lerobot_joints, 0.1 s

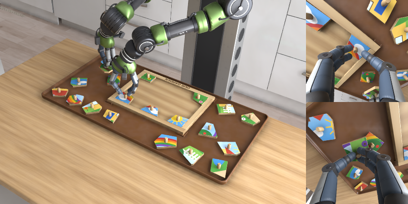R joints 1 -17 96 -37 -95 -68, 309 -291 75, -1 0 -100, 36 93 -1, 2, tips 0 -11 145, 12 9 147, -12 7 147. L joints -46 8 67 14 -37 158, 407 -131 56, 1 2 -100, 51 -86 -1, 20, tips 0 19 145, 12 -18 147, -12 -18 146. Torso joints 779. Base. Camera 1420 594 963, -68 -40 -61, -53 85 4
{"right_j1.pos": 0.7, "right_j2.pos": -16.7, "right_j3.pos": 95.7, "right_j4.pos": -37.2, "right_j5.pos": -94.8, "right_j6.pos": -67.7, "right_grip.pos": 1, "right_thumb_x.pos": 0.0, "right_thumb_y.pos": -10.9, "right_thumb_z.pos": 145.0, "right_index_x.pos": 11.5, "right_index_y.pos": 8.6, "right_index_z.pos": 146.7, "right_middle_x.pos": -11.5, "right_middle_y.pos": 7.3, "right_middle_z.pos": 146.7, "left_j1.pos": -45.6, "left_j2.pos": 8.1, "left_j3.pos": 66.8, "left_j4.pos": 13.6, "left_j5.pos": -36.9, "left_j6.pos": 157.8, "left_grip.pos": 16, "left_thumb_x.pos": 0.0, "left_thumb_y.pos": 18.7, "left_thumb_z.pos": 145.2, "left_index_x.pos": 11.5, "left_index_y.pos": -18.0, "left_index_z.pos": 146.7, "left_middle_x.pos": -11.5, "left_middle_y.pos": -18.2, "left_middle_z.pos": 146.4, "t1.pos": 779.3, "forward.pos": 0.0, "left.pos": 0.0, "turn_left.pos": 0.0}

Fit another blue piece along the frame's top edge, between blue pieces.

{"right_j1.pos": -10.8, "right_j2.pos": -21.3, "right_j3.pos": 99.2, "right_j4.pos": -39.5, "right_j5.pos": -85.8, "right_j6.pos": -77.5, "right_grip.pos": 0, "right_thumb_x.pos": 0.0, "right_thumb_y.pos": -9.3, "right_thumb_z.pos": 144.4, "right_index_x.pos": 11.5, "right_index_y.pos": 7.0, "right_index_z.pos": 146.0, "right_middle_x.pos": -11.5, "right_middle_y.pos": 6.1, "right_middle_z.pos": 146.1, "left_j1.pos": -41.8, "left_j2.pos": 5.5, "left_j3.pos": 72.8, "left_j4.pos": 13.8, "left_j5.pos": -40.6, "left_j6.pos": 157.2, "left_grip.pos": 16, "left_thumb_x.pos": 0.0, "left_thumb_y.pos": 19.0, "left_thumb_z.pos": 145.2, "left_index_x.pos": 11.5, "left_index_y.pos": -18.4, "left_index_z.pos": 146.5, "left_middle_x.pos": -11.5, "left_middle_y.pos": -17.9, "left_middle_z.pos": 146.7, "t1.pos": 779.3, "forward.pos": -0.1, "left.pos": 0.0, "turn_left.pos": 0.0}
